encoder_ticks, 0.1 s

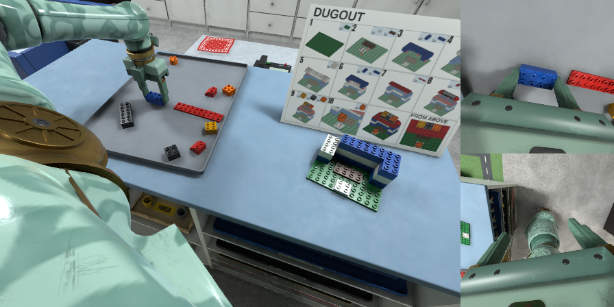R joints 157 75 -97 129 -113 149 -141, 339 -322 296, 0 0 -100, -63 -78 0, 110. L joints 61 100 -63 87 123 -86 40, 377 640 32, 1 0 -100, 46 -89 0, 62. Torso joints 178. Base. Head 50 51. Camera 191 58 443, 41 48 -78, 76 -65 0
3832,2905,945,3513,762,3744,440,110,2747,3182,1328,3037,3449,1071,2506,62,178,0,0,2048,2613,2630

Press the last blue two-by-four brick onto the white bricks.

3831,2905,944,3512,762,3744,440,110,2755,3177,1375,3096,3451,1011,2532,52,178,0,0,2048,2612,2630
